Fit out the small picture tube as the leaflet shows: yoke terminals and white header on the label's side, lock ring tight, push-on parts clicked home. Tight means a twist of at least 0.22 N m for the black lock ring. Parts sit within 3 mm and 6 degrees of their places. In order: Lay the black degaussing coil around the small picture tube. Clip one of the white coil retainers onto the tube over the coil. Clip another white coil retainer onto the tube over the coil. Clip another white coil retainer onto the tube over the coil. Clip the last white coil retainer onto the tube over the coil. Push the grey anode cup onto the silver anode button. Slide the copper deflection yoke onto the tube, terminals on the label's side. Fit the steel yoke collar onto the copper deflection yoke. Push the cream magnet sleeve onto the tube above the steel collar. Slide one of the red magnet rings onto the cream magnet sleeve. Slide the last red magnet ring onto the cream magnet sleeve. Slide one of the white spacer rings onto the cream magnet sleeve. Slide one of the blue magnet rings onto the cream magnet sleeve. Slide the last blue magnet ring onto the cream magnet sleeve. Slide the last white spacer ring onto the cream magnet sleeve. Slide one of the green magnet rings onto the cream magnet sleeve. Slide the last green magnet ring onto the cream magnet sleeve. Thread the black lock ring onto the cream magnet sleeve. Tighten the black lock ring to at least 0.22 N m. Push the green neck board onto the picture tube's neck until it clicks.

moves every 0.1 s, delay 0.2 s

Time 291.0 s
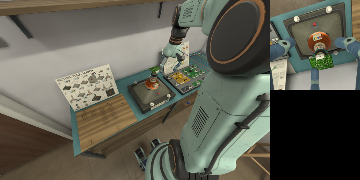C551 R548586367500600500405500530080t500452646i542524646m459524646e539510282

done
